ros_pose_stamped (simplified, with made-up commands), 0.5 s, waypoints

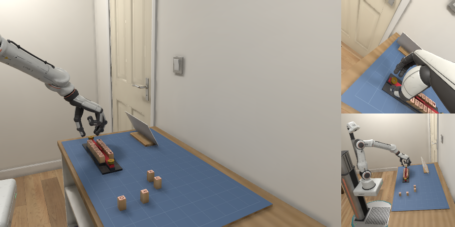R 490 314 78, -1 -1 -100, 98 18 -1, 42, tips 21 35 176, 34 98 178, 9 98 178, -14 57 94, -30 55 85. Base. Camera 344 -891 489, 41 87 -26, 91 -42 3
pose: {position: {x: 0.4897, y: 0.3141, z: 0.0785}, orientation: {x: -0.639, y: -0.769, z: 0.007, w: 0.001}}
gripper: {position: 0.0419}
thumb: {thumb_x: 0.0214, thumb_y: 0.0350, thumb_z: 0.1763}
index: {index_x: 0.0338, index_y: 0.0983, index_z: 0.1783}
middle: {middle_x: 0.0092, middle_y: 0.0982, middle_z: 0.1780}
ring: {ring_x: -0.0137, ring_y: 0.0569, ring_z: 0.0937}
little: {little_x: -0.0300, little_y: 0.0553, little_z: 0.0847}
base: {forward: 0.0000, left: 0.0000, turn_left: 0.000}

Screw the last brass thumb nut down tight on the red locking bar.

pose: {position: {x: 0.4900, y: 0.3127, z: 0.0794}, orientation: {x: -0.372, y: -0.928, z: 0.002, w: 0.002}}
gripper: {position: 0.0423}
thumb: {thumb_x: 0.0207, thumb_y: 0.0351, thumb_z: 0.1763}
index: {index_x: 0.0338, index_y: 0.0988, index_z: 0.1782}
ring: {ring_x: -0.0138, ring_y: 0.0565, ring_z: 0.0930}
little: {little_x: -0.0296, little_y: 0.0553, little_z: 0.0847}
base: {forward: 0.0001, left: 0.0000, turn_left: 0.000}
